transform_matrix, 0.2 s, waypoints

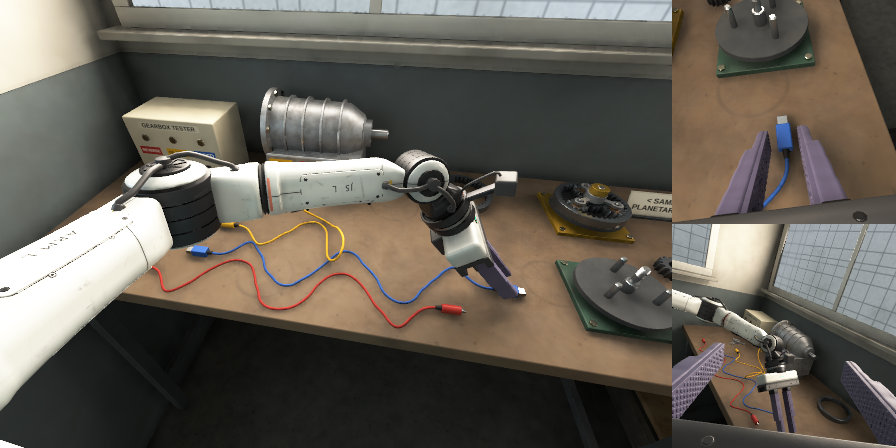R 316 -335 1205, 50 86 -7, 86 -49 14, 128. L 538 -149 880, 10 -67 -74, -99 -15 0, 30. Base. Head 18 42. Camera 150 25 1297, 71 22 -67, 30 -95 0
right matrix: -0.085 0.862 0.499 0.316 0.128 -0.488 0.864 -0.335 0.988 0.138 -0.069 1.205; gripper: 0.128
left matrix: 0.114 -0.989 0.098 0.538 -0.730 -0.151 -0.666 -0.149 0.674 0.004 -0.739 0.880; gripper: 0.030
base: 0.000 0.000 0.000
head: 0.308 0.734

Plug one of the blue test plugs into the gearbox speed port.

right matrix: -0.086 0.861 0.501 0.316 0.128 -0.489 0.863 -0.335 0.988 0.138 -0.068 1.205
left matrix: 0.106 -0.989 0.101 0.539 -0.731 -0.147 -0.666 -0.155 0.674 -0.003 -0.739 0.869
head: 0.306 0.733
